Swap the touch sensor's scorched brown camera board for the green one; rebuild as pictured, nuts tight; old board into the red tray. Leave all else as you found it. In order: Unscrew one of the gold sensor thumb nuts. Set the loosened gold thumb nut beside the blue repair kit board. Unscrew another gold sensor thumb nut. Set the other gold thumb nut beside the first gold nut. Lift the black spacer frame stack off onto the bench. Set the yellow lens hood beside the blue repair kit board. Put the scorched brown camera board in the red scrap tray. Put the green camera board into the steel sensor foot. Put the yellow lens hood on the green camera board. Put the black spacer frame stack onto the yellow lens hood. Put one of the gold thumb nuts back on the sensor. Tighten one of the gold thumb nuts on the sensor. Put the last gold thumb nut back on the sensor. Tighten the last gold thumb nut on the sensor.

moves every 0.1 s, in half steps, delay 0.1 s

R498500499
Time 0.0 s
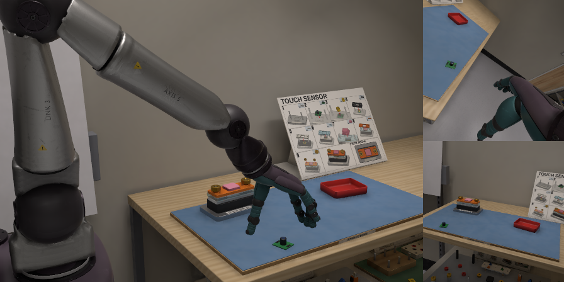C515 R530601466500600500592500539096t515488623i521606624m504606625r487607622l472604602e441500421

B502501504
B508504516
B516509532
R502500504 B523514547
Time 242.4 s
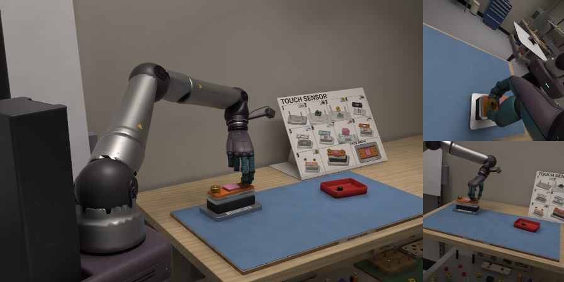C515 R523619582501600500507500400020t514530624i523564625m506565625r490543556l478541551e461544546

hold
R498502496500490500500t502512497i499495499m500494498
R498502496500474500500t500503500i500499500m500499500
R498500496500450500500t499498500i500501500m500502500
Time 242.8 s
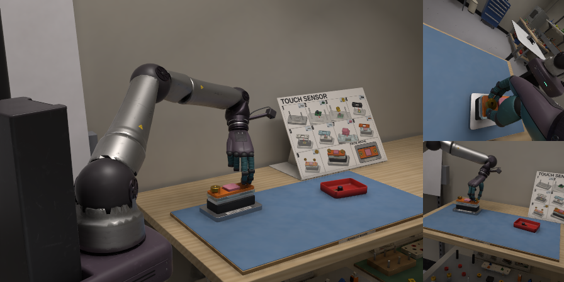C515 R523619582500600500507500400020t514530624i524564625m506565625r490543556l478541551e461544546

R498500496500426500500t499497500i500503500m500504500
R498500496500400500500t499497500i500504500m500504500
R498498496500380500500m500503500
R498496496500368500500i500500499
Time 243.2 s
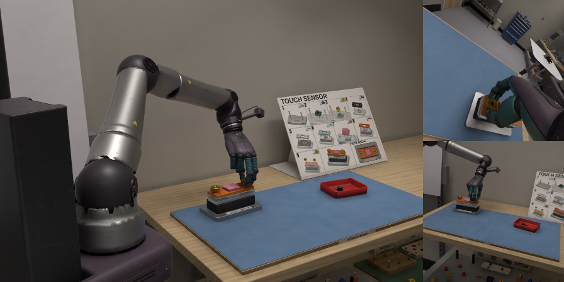C515 R523619582500600500552500414027t514526625i524568625m506569625r490543556l478541551e450534540

R498496496500364500500t500498500i500499500r500498502l500499501
R500496497501364498500i500500501r500499504l500499503
R498498496501364498500i500501501r500499504
R497498497501364498500i500501500r500499507l501499506
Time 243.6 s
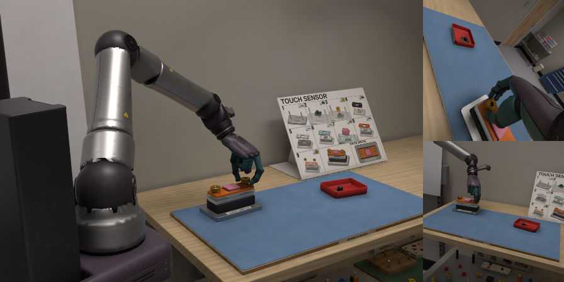C515 R523619581499600500597501477030t514524625i524568625m506570625r490541558l478540552e445519527

R497498497501366498500t501500500i500501500r500499505l500500504
R498496496501384498500r500499505l500500502
R500494497503404500500l500500502
R500494497503420500500r500500502
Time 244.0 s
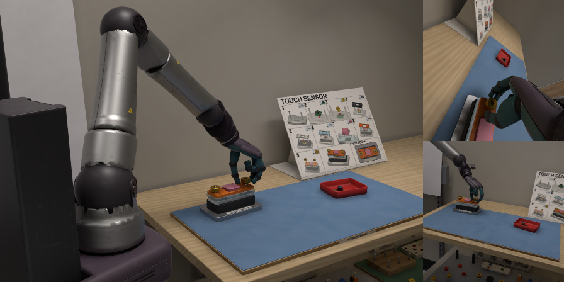C515 R522620581499600499587501549031t515524625i524570625m506570625r490540565l478540557e459509513

R501494498503428500500e610486425
R503494497503430500500l501500501
R503494497503432500500e618508422
R504494498503434500500
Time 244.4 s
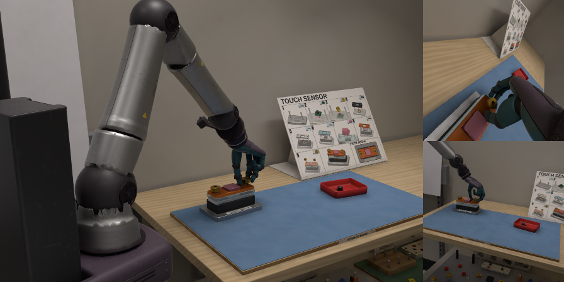C515 R522620581499600498558502581031t515524625i524570625m506570625r490540566l479540559e478508500

R501494498503432500500l500499501e621530421
R501496498502420501500
R501494498502408501500e647576412
R506492500503394503500e648600420
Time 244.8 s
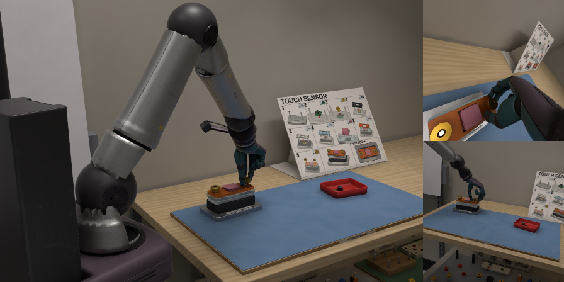C515 R522620581500600498519502598031t515524625i524570625m506570625r490540566l479539560e500515487

R507490498504380501500e632616449
R505492497503370503500e615626484
R504496498503366503500e590626523
R503498497502364504500
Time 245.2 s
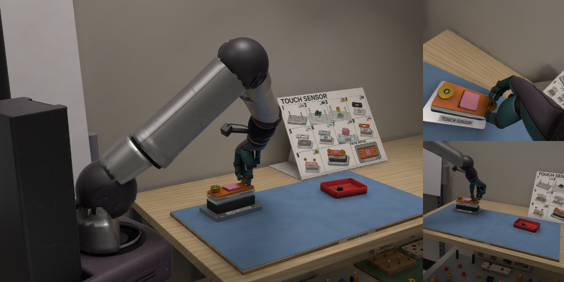C515 R522619581501600499451502587031t515524625i524570625m506570625r490540566l478539560e520534482

R501498498500364503500
R500498497500364503500
R500500497499364502500
R500500497499376502500
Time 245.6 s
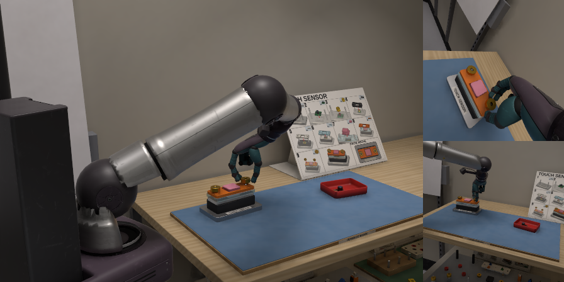C515 R523619582500600501403500525031t515524625i524570625m506570625r490540566l478539560e524551499

R500500497499398502500
R498498496499430502500
R498498496498462499500
R500498497498484499500
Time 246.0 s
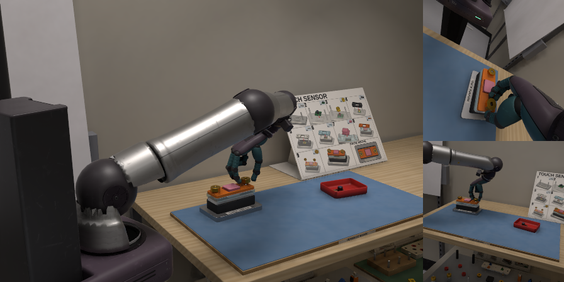C515 R523619582499600501404500472031t515524625i524570625m506570625r490540566l478539560e520556510

hold
hold
hold
R500498497500506500500t500506500i500495500m500495500
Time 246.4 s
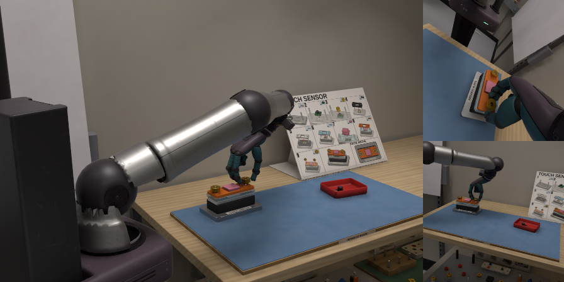C515 R523619582500600500406500465031t515524625i524570625m506570625r490540566l478539560e519556512

R500498497500514500500
R500498497500534500500i500494500m500495500
R500498497500556500500t500500499m500495500
R501498496500588500500t501508498i499496499m500497499r500500499l500501499
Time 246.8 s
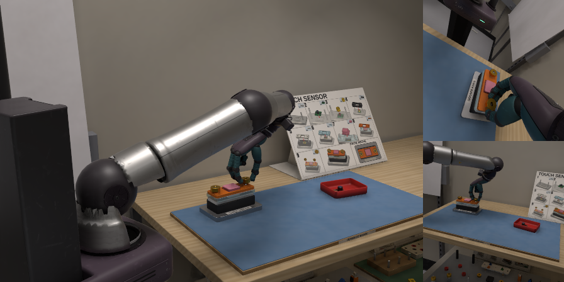C515 R523619582500600500404500473023t515527625i524566626m506566626r490540566l478539560e520556511

R501498496500614500500t502516496i499493498m500494497r500500497l501501498e529452388
R501498496500632500500t503522494i498491497m500492496l501501497
R500498497502638501500m500491496r500500497
R498498496503640500500t504521494i498489497m500489496r500500497l501500498
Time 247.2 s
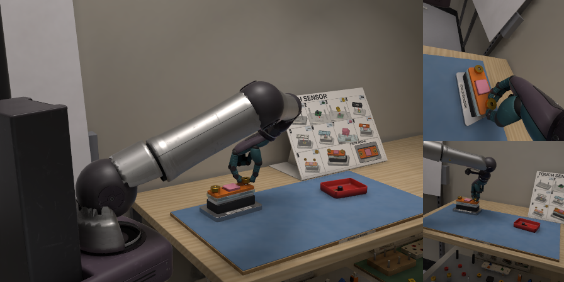C515 R523619582501600499409501541021t514529624i524565626m506565625r490540564l479540557e524544490

R498498496503640500500r500500497l500500498
R498498496503640500500r500500497l500500498
R497500497502636501500
R497500497501622498500t504521493m499490496r500501497l500501498
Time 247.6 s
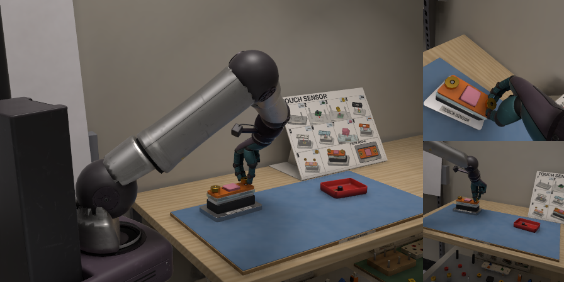C515 R523619581500600499459501591020t514529625i524564626m507565625r490540561l479540555e516530481

R498500496501606498500
R500500497501594498500
R500498497501584498500r500501498l500501498e362446583
R500498497501574498500
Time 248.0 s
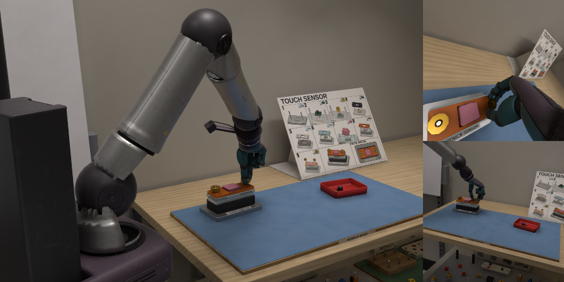C515 R523619581499600499531501595020t514529624i524564626m506564625r490541558l478541553e488510494

R498498499501568498500e372480581
R498498499500566497500r499501499e374492582
R498498499498570499500
R498498499498578499500e381516580
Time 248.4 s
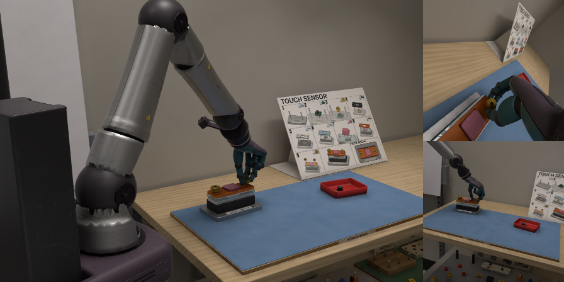C515 R523619581499600500567501575020t515529624i524565626m506564625r490542556l478542551e468507507

R498498499498584499500
R498498499498594496500
R500498497498610496500e406556583
R500498500497626497500
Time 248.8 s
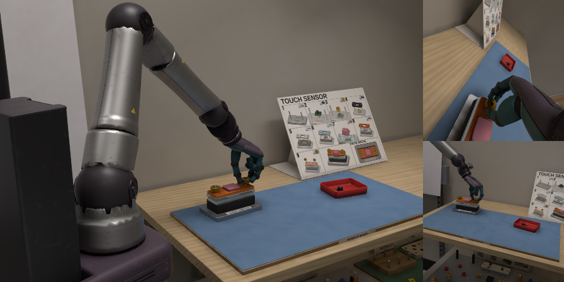C515 R523619581498600500592501540020t515529624i524565626m506564625r490542556l478542551e454510517

R500498500498636499500e465576585
R500498500498640499500
R501498498498640499500
R501498498498638499500
